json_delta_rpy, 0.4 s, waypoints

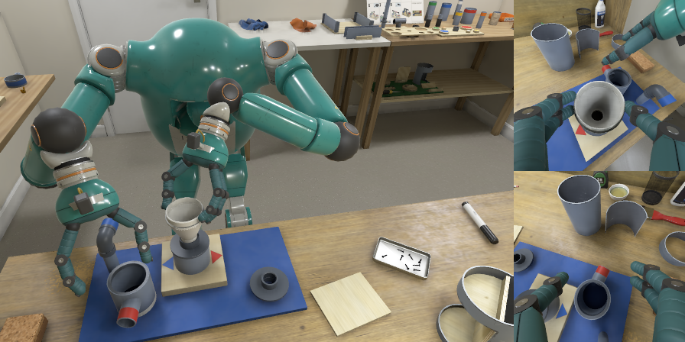R 672 -140 156, 54 26 -80, 43 -90 0, 89, tips 0 -53 146, 12 52 147, -12 52 146. L 559 -25 171, 64 -38 -67, -48 -87 3, 67, tips 0 43 145, 12 -40 146, -12 -42 146. Base. Camera 1040 42 612, -79 11 -60, 13 99 1

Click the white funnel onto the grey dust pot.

{"right": {"position": {"x": -29.7, "y": 0.9, "z": -30.3}, "thumb": {"thumb_x": 0.0, "thumb_y": -0.4, "thumb_z": -0.1}, "index": {"index_x": 0.0, "index_y": 0.4, "index_z": 0.0}, "middle": {"middle_x": 0.0, "middle_y": 0.4, "middle_z": 0.0}}, "left": {"position": {"x": -3.0, "y": 1.6, "z": 9.8}, "rotation": {"roll": 0.1, "pitch": 0.0, "yaw": 0.0}, "grip": 0.71, "thumb": {"thumb_x": 0.0, "thumb_y": 11.7, "thumb_z": 0.0}, "index": {"index_x": 0.0, "index_y": -12.1, "index_z": 0.0}, "middle": {"middle_x": 0.0, "middle_y": -10.7, "middle_z": 0.0}}}
